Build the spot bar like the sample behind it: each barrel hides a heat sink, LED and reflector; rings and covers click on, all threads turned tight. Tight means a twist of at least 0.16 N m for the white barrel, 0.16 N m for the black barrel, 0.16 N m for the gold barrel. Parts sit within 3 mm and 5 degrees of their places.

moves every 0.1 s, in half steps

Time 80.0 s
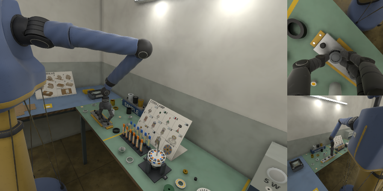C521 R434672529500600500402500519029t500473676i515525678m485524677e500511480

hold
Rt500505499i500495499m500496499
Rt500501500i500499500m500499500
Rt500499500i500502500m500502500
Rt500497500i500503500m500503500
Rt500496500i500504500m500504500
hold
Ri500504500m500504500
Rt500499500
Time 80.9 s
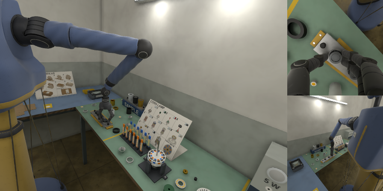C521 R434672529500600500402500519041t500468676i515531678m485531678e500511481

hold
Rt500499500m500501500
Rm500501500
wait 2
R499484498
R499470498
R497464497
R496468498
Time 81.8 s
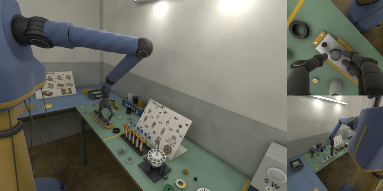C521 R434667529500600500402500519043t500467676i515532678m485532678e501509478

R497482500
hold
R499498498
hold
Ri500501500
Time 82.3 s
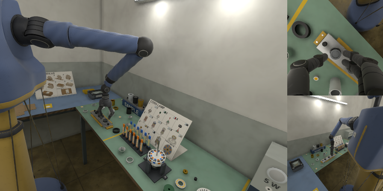C521 R434665529500600500402500519043t500467676i515532678m485532678e501508477

Rt500491504i500509503m500509503
Rt500475506i500527505m500527505
Rt500454503i500540503m500540503
Rt500456498i500547497m500547497
Rt500468494i500533495m500533495
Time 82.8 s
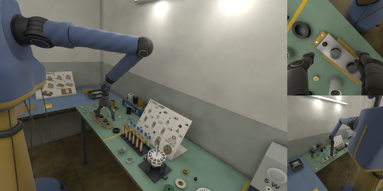C521 R434665529500600500402500519139t500418680i515580681m485580681e501508477

Rt500484495
Rm500506498
hold
R496496501t500504500i500497500m500496500
R483494511500498500500t500512500i500489500m500488500
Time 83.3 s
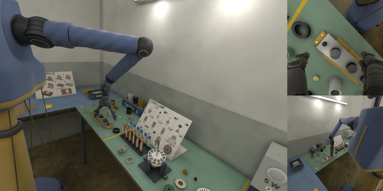C521 R434665530500600500402500519152t500411677i515587679m485587679e501508477

R469492522500494500500t500512500m500489500
R458492534500492500500t500510499i500490499m500490499
R453492541500490500500t500507499i500490499m500490499
R450494540499490498500t500506500i500490500m500489500
R450494540499490498500t500506500i500489500m500488500
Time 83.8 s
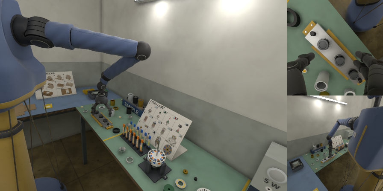C521 R422664539500600500401500511120t500426677i515569678m485568678e499515489

R450492540500490500500t500507500i500489500m500488500
R452492539502490499500t500507500i500489500m500488500
R450494540502490499500t500508500i500489500m500488500e484522559
R450494540500490500500t500508500i500489500m500488500
R452492542500490500500t500509500i500488499m500488495
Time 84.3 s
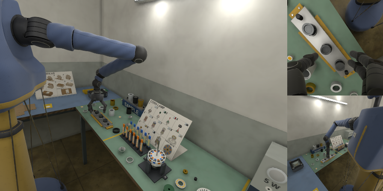C521 R409662551500600500400500501090t500438677i515552678m485549678e494522505

R452494539500490500500t500509500i500488493m500488489
R450494540500490500500t500509500i500488487m500487483
R450496540500490500500t500509500i500488484m500489487
R450498540500490500500t500511493i500489489m500490493
R450500540500490500500t500512488i500491494m500497498
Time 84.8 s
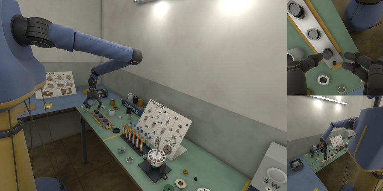C521 R396662562500600500400500492054t500455673i515532661m485530660e487528521

R452502539500490500500t500512484i500498499m500497500e468512559
R452502539502490499500t500512488i500497500m500498500e467514558
R450504540502490499500t500509494i500498500e467516555
R451506538500490500500t500504501e466518551
R452506539500490500500t500502502i500493497m500493497
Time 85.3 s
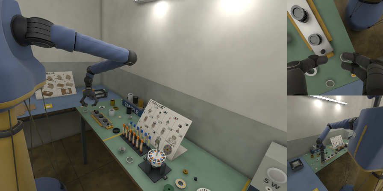C521 R383664573500600500402500482036t500469660i515528660m485528660e477533538

R452508539500492500500t500498499i500499500m500499500
R452512539500492500500t500504497i500499500m500499500
R452512539502490499500t500502498i500503501m500503501
R453512541502490499500t500502500
R452512539501490502500m500502501
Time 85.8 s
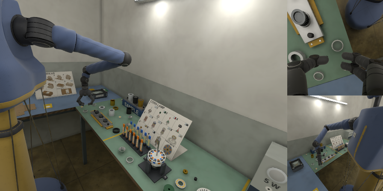C521 R370668585500600500403500474033t500471658i515527660m485527659e466539552

R453514538501490502500
R455516537502490499500
R455516537502492499500e457514540
R458516534500492500500e461514534
R467516526500494500500e470514524
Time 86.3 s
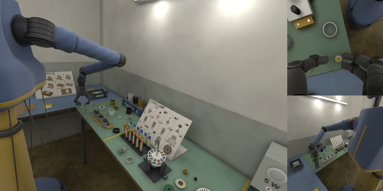C521 R359673594500600499406500466034t500471659i515527660m485527660e454543562

R475516517501496502500e479512515
R486512509
R496510501502498499500
hold
hold
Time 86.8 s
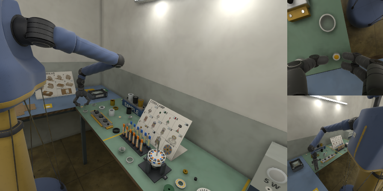C521 R357676596501600500407500464034t500471659i515527660m485527660e450545565

hold
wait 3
R494508499
R493518501
R494522499
R496520498
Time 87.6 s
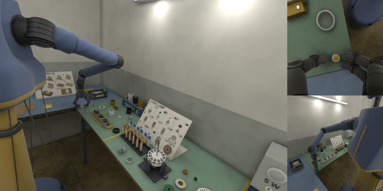C521 R356680597501600500407500464034t500471659i515527660m485527660e449547565

R497514497
R499508498
R499502498
hold
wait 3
Rt500506500i500495500m500495500
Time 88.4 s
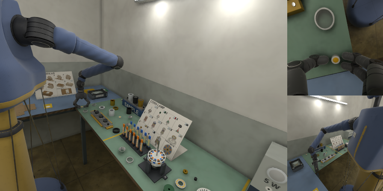C521 R356682597500600500407500464034t500471659i515527660m485527660e448549565

hold
Rm500495500
Rt500503500i500495500m500495500
Rm500495500
Rt500502500i500495500m500495500
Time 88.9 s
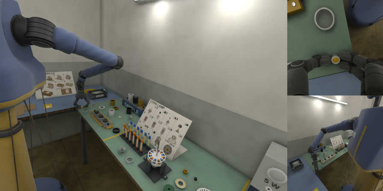C521 R356682597500600500407500464020t500478659i515520660m485520660e448549565

Rt500503500i500495500m500495500
Rt500504500i500495500m500495500
Rt500499500i500501500m500495500
Rt500501498i500499499m500500499
Rt500503498i500498499m500499499
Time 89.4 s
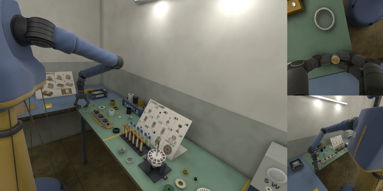C521 R356682597500600500407500464016t500478659i515518660m485516660e448549565

Rt500502498i500498499m500500499
Rt500502499m500499499
hold
Rt500502500
hold
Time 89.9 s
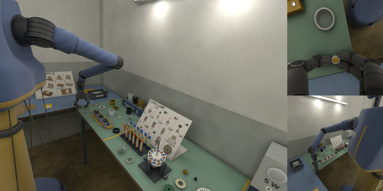C521 R356682597500600500407500464015t500479658i515517660m485516660e448549565

hold
R499490498
R500482497
R511476491500502500500
R525474483500504500500
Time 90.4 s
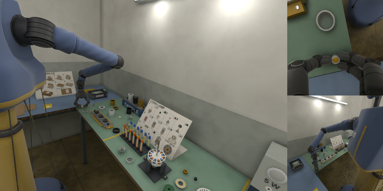C521 R357680596500600500407500465015t500479659i515517660m485516660e450547564

R549472471500506500500i500498499
R567468459500508500500m500498499
R582466452500510500500e575464434
R585468449500512500500e576460428
R586470448500512500500t500503499i500497499e574464420
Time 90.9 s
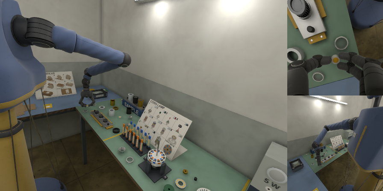C521 R375672586500600501404500472015t500479659i515517660m485516660e467539550

R586472448500512500500e570464415
R582476449497510500500
R577482453497510500500
R565490460500508500500m500497499
R552494468500506500500
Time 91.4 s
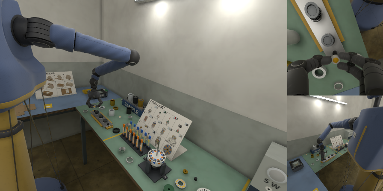C521 R397667574500600500402500481015t500480658i515517660m485516660e483531529

R538498477500506500500
R527502483
R516506487499502498500
R506508495
hold
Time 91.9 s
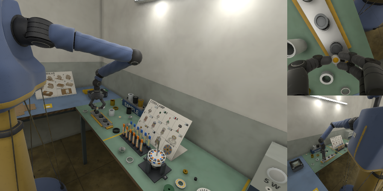C521 R404668570500600500401500485015t500480658i515517660m485516660e487529522

hold
hold
hold
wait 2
R500498487
R501500476
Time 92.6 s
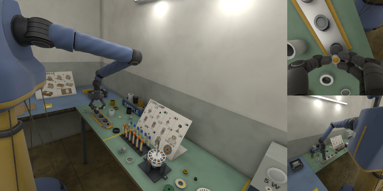C521 R405669568500600499401500485015t500480658i515517660m485516660e487529522

R500502472
R500502474
R500506482
R501510489
R499508496
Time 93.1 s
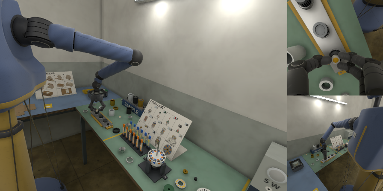C521 R405671564500600500401500485015t500480658i515517660m485516660e488530519

R497506497
hold
hold
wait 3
Rt500501500i500498500m500499500
Rt500499500i500499500m500499500
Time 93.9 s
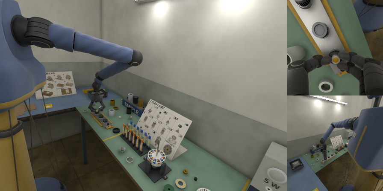C521 R405672564500600500401500485015t500480659i515517660m485516660e488530519

Rt500498500i500502500m500502500
Rt500497500i500503500m500503500
Rt500496500i500505500m500505500
Rt500495500i500506500m500506500
Ri500506500m500505500
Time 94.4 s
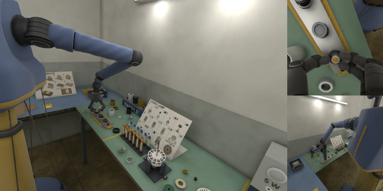C521 R405672564500600500401500485024t500475659i515521660m485521660e488530519

Rt500497500i500505500
Rt500501500
hold
Ri500499500m500501500
Ri500498500
Rm500502501
hold
